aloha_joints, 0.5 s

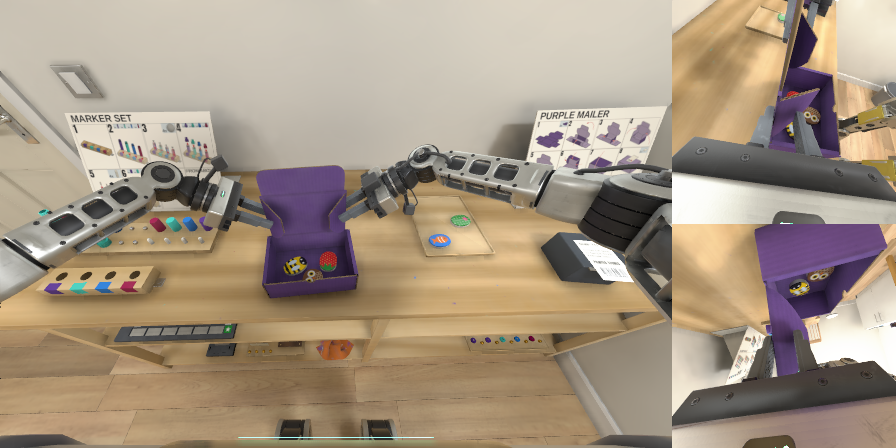R joints 74 32 -92 73 -44 52 -80, 501 -18 954, -9 81 -58, -99 -11 0, 27. L joints 47 52 -56 87 116 -61 -72, 480 162 953, 9 -81 -58, -99 -11 1, 27. Torso joints 471. Base. Head 0 49. Camera 118 0 1342, 66 0 -75, 0 -100 0
[0.813, 0.914, -0.969, 1.520, 2.031, -1.063, -1.248, 0.25, 1.288, 0.552, -1.614, 1.275, -0.772, 0.910, -1.405, 0.25, 0.471, 0.000, 0.000, 0.000, 0.001, 0.848]

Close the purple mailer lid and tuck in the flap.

[0.857, 0.877, -1.004, 1.468, 2.041, -1.064, -1.257, 0.26, 1.284, 0.503, -1.601, 1.203, -0.761, 0.934, -1.423, 0.26, 0.471, 0.000, 0.000, 0.000, 0.001, 0.847]
